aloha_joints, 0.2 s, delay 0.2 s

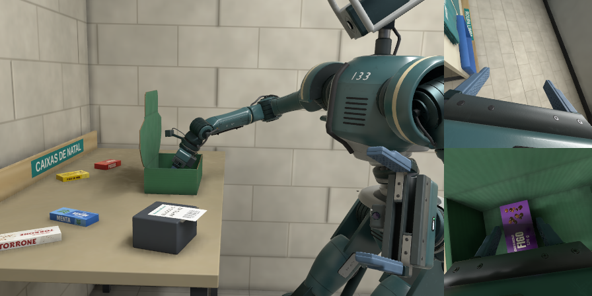R joints 39 72 -53 99 -130 56 48, 514 -446 31, 52 -13 -84, -25 -97 -1, 71. L joints -22 14 41 125 -34 0 -41, 379 521 247, 84 38 39, -26 -36 90, 110. Torso joints 348. Base. Camera 652 909 388, -23 -96 -18, -97 23 2
[-0.391, 0.246, 0.708, 2.180, -0.595, -0.005, -0.724, 1.00, 0.676, 1.258, -0.925, 1.732, -2.262, 0.970, 0.833, 0.65, 0.348, 0.000, 0.000, 0.000]

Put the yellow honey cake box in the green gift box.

[-0.391, 0.247, 0.707, 2.181, -0.595, -0.006, -0.724, 1.00, 0.731, 1.407, -0.850, 1.874, -2.110, 1.068, 0.790, 0.65, 0.348, 0.000, 0.000, 0.000]
